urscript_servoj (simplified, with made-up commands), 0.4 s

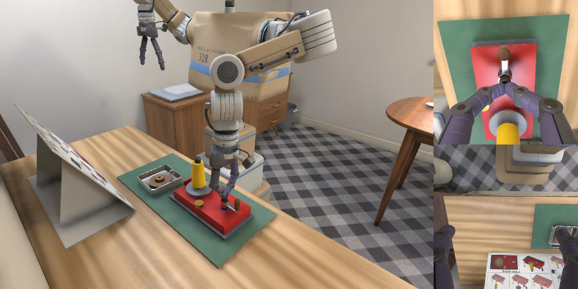R joints 143 21 -104 119 -70 45 101, 287 -154 338, 0 0 -100, 0 100 0, 126, tips 0 -74 146, 0 74 147. L joints 103 45 -119 85 -70 10 -49, 424 389 103, 0 0 -100, 100 2 0, 0, tips 0 6 146, 0 -6 146. Torso joints 503. Base. Camera 802 765 522, -60 -65 -47, -73 68 0
right: servoj([2.4931, 0.3645, -1.8069, 2.0799, -1.2161, 0.7797, 1.7574])
right: rq_move(0)
right: set_thumb([0.000, -0.074, 0.146])
right: set_index([0.000, 0.074, 0.147])
left: servoj([1.8008, 0.7876, -2.0781, 1.4895, -1.2229, 0.1734, -0.8523])
left: rq_move(255)
left: set_thumb([0.000, 0.006, 0.146])
left: set_index([0.000, -0.006, 0.146])
set_torso([0.503])
set_base([0.000, 0.000, 0.0000])

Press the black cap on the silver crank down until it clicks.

right: servoj([2.4954, 0.3648, -1.8053, 2.0801, -1.2171, 0.7823, 1.7579])
left: servoj([1.8000, 0.7837, -2.0784, 1.4879, -1.2285, 0.1783, -0.8512])
left: rq_move(229)
left: set_thumb([0.000, 0.019, 0.146])
left: set_index([0.000, -0.018, 0.147])
set_base([0.000, 0.000, -0.0001])
